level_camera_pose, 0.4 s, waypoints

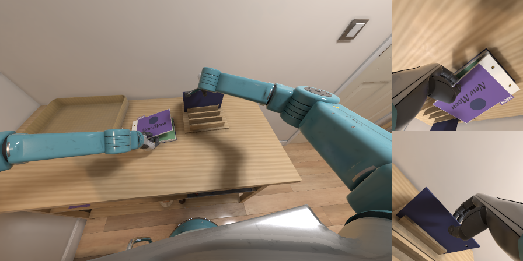R 40 390 557, 13 94 32, -14 -30 94, 20, tips 15 29 124, 21 64 125, 4 64 125. L -207 473 363, -4 31 95, -38 -88 28, 0, tips 18 -58 114, 21 -69 127, 4 -73 126. Base. Head -11 52. Camera 547, 0 79 62, 100 0 0
R510598389513594532486470594020t500500500i500500500m500500500 L448618341496531595462412528000t500500500i500500500m500500500 B500500500 E500500

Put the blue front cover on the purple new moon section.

R510597389513594532486470594020t500500501m500501500 L448619341496531595462412527000t503487490i499513497m500501500
